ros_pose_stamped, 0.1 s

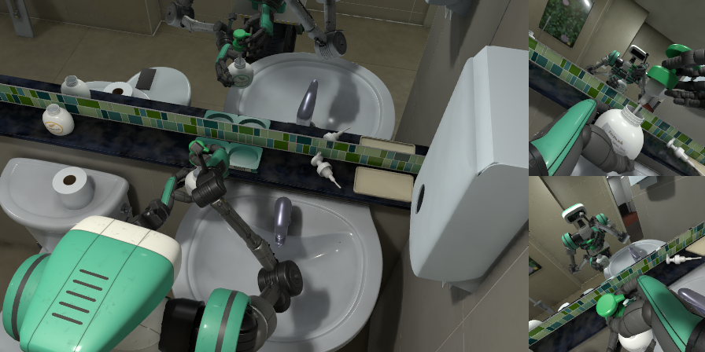R 497 -12 1228, 47 73 -50, 79 -60 -12, 25, tips 16 29 125, 22 62 126, 4 76 128, -12 95 122, -27 94 107. L 501 -5 1079, 52 -81 -27, -85 -50 -17, 80, tips 15 1 125, 21 -101 126, 4 -88 125, -12 -91 122, -27 -92 108. Base. Camera -324 -346 2310, 58 11 -80, 20 -98 1
right_pose: {position: {x: 0.4973, y: -0.0123, z: 1.2279}, orientation: {x: -0.789, y: -0.360, z: -0.419, w: 0.270}}
right_gripper: {position: 0.0251}
right_thumb: {thumb_x: 0.0156, thumb_y: 0.0292, thumb_z: 0.1249}
right_index: {index_x: 0.0216, index_y: 0.0624, index_z: 0.1262}
right_middle: {middle_x: 0.0039, middle_y: 0.0761, middle_z: 0.1284}
right_ring: {ring_x: -0.0125, ring_y: 0.0949, ring_z: 0.1217}
right_little: {little_x: -0.0273, little_y: 0.0944, little_z: 0.1073}
left_pose: {position: {x: 0.5011, y: -0.0052, z: 1.0791}, orientation: {x: 0.665, y: -0.439, z: 0.554, w: 0.242}}
left_gripper: {position: 0.0802}
left_thumb: {thumb_x: 0.0149, thumb_y: 0.0007, thumb_z: 0.1245}
left_index: {index_x: 0.0206, index_y: -0.1012, index_z: 0.1256}
left_middle: {middle_x: 0.0037, middle_y: -0.0878, middle_z: 0.1254}
left_ring: {ring_x: -0.0123, ring_y: -0.0915, ring_z: 0.1215}
left_little: {little_x: -0.0271, little_y: -0.0916, little_z: 0.1083}
base: {forward: 0.0000, left: 0.0000, turn_left: 0.000}

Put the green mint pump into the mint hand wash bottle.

right_pose: {position: {x: 0.4971, y: -0.0124, z: 1.2056}, orientation: {x: -0.789, y: -0.359, z: -0.419, w: 0.270}}
right_gripper: {position: 0.0099}
right_thumb: {thumb_x: 0.0153, thumb_y: 0.0424, thumb_z: 0.1211}
right_index: {index_x: 0.0212, index_y: 0.0561, index_z: 0.1243}
right_middle: {middle_x: 0.0033, middle_y: 0.0691, middle_z: 0.1268}
right_ring: {ring_x: -0.0124, ring_y: 0.0951, ring_z: 0.1217}
right_little: {little_x: -0.0276, little_y: 0.0958, little_z: 0.1063}
left_pose: {position: {x: 0.5009, y: -0.0050, z: 1.0797}, orientation: {x: 0.665, y: -0.439, z: 0.554, w: 0.241}}
left_gripper: {position: 0.0652}
left_thumb: {thumb_x: 0.0188, thumb_y: -0.0391, thumb_z: 0.1204}
left_index: {index_x: 0.0202, index_y: -0.0866, index_z: 0.1285}
left_middle: {middle_x: 0.0047, middle_y: -0.0786, middle_z: 0.1244}
left_ring: {ring_x: -0.0124, ring_y: -0.0913, ring_z: 0.1215}
left_little: {little_x: -0.0274, little_y: -0.0932, little_z: 0.1083}
base: {forward: -0.0001, left: 0.0002, turn_left: 0.000}
